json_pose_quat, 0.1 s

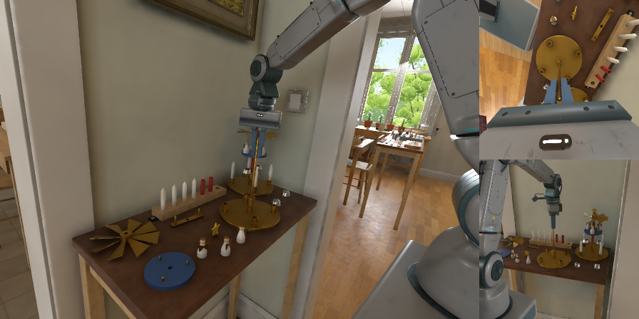R 552 -3 207, 0 0 -100, 83 55 0, 8. Base. Camera 103 500 369, 69 -67 -27, -67 -73 9
{"arm": {"position": [0.552, -0.003, 0.207], "rotation": [0.001, 0.474, 0.880, 0.000], "gripper": 0.008}, "base": [0.000, 0.000, 0.000]}

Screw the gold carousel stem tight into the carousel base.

{"arm": {"rotation": [0.000, 0.683, 0.731, 0.000], "gripper": 0.000}}
